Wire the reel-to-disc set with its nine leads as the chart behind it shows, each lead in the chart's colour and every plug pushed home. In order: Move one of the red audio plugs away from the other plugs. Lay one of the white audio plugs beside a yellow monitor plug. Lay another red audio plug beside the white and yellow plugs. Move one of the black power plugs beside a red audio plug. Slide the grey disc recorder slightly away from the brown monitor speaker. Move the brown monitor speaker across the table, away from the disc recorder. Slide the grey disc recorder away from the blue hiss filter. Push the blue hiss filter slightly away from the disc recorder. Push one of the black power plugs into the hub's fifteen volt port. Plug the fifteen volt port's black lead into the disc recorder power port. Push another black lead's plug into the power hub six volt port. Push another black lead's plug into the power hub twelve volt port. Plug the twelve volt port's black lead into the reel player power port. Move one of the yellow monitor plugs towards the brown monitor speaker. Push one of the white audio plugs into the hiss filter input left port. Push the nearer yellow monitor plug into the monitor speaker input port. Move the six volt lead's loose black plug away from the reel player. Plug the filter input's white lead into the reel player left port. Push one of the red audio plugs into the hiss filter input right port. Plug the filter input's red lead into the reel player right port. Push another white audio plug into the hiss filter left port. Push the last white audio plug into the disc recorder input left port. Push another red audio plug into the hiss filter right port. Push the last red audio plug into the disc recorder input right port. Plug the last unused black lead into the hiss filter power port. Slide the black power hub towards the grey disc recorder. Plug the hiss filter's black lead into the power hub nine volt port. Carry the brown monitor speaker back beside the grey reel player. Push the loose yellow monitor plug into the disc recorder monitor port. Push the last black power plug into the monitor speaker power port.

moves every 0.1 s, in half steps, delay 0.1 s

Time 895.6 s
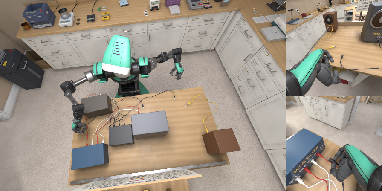C565 R370753287534586462408521466002t518534607i519556608m507546563r490544555l478542550e327735377 L557744404464588469434500575017t517476607i517431608m506457574r490460566l479461560e541770485

R457566466521516497500t501512494
R466572467521516497500
R480570465518514496500
R488556464514510496500
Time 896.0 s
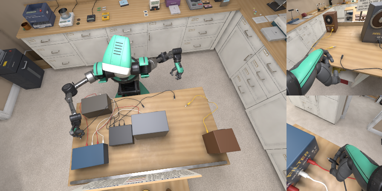C565 R363767281532591472406527480002t518534607i519556608m507546563r490544555l478542550e332738372 L557744404464588469434500575017t517476607i517431608m506457574r490460566l479461560e541770485

R495534469507506497500t502513493r500500501
R499516478
R501504488
Rt501512494
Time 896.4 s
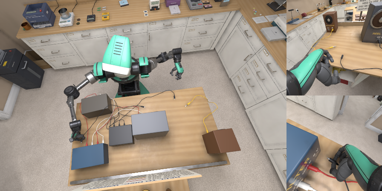C565 R362772276532591474406529483002t518534606i519556608m507546563r490544556l478542551e335739368 L557744404464588469434500575017t517476607i517431608m506457574r490460566l479461560e541770485

hold
hold
hold
hold
